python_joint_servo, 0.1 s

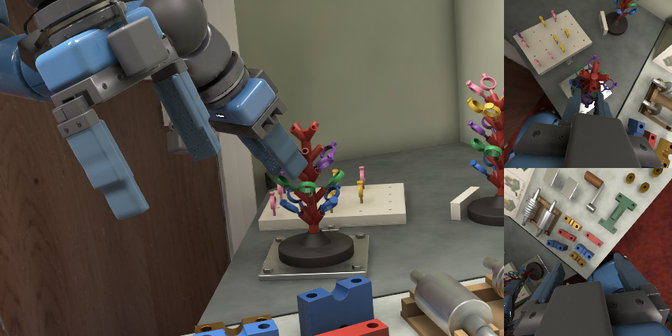R joints -2 -8 130 0 -102 31, 433 -205 213, 34 1 -94, -46 -87 -18, 94. L joints -30 5 96 -32 -87 66, 516 100 136, 45 35 -82, 62 -79 0, 28. Torso joints 788. Base. Camera 548 -781 350, -8 97 -24, 99 5 -11
right.servo_j([-0.027, -0.138, 2.262, 0.005, -1.774, 0.549])
right.gripper.move(0.094)
left.servo_j([-0.525, 0.089, 1.677, -0.560, -1.521, 1.149])
left.gripper.move(0.028)
torso.move(0.788)
base.move(0.000, 0.000, 0.000)

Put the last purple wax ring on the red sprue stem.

left.servo_j([-0.540, 0.083, 1.707, -0.563, -1.549, 1.149])
